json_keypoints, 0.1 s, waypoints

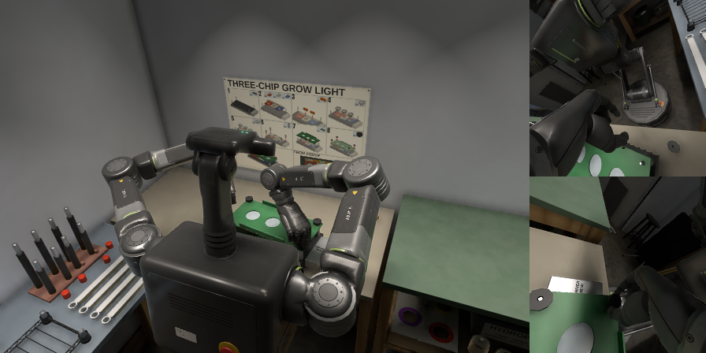R 402 -42 101, 0 0 -100, -59 -81 0, 13, tips 15 26 125, 15 65 125, 7 44 64, -10 42 58, -21 41 52. L 382 221 173, 0 0 -100, 87 50 0, 20, tips 15 -23 124, 15 -71 125, 6 -44 74, -10 -40 66, -21 -39 60. Base. Camera -393 -325 896, 76 37 -54, 39 -92 -7
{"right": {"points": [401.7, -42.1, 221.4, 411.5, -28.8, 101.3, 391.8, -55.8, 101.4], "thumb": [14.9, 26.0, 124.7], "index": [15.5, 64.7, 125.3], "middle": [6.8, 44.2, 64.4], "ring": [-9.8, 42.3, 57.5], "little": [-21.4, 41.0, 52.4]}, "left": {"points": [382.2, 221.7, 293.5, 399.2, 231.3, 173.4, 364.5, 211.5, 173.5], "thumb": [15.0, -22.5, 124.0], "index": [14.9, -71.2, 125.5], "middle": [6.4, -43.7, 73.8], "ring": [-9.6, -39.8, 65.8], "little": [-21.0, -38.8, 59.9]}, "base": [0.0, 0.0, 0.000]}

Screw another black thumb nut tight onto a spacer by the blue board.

{"right": {"points": [401.7, -43.0, 221.7, 409.4, -37.2, 101.6, 393.5, -49.3, 101.7], "thumb": [15.4, 33.7, 122.8], "index": [16.3, 57.5, 123.5], "ring": [-9.9, 42.6, 57.4], "little": [-20.4, 39.9, 53.6]}, "left": {"points": [382.5, 221.4, 293.7, 399.6, 231.4, 173.6, 364.2, 210.7, 173.8], "thumb": [15.1, -22.1, 123.9], "index": [15.1, -71.6, 125.5], "middle": [6.3, -44.1, 73.0], "ring": [-9.8, -40.2, 65.2], "little": [-20.7, -38.7, 59.9]}, "base": [0.5, 0.0, 0.000]}
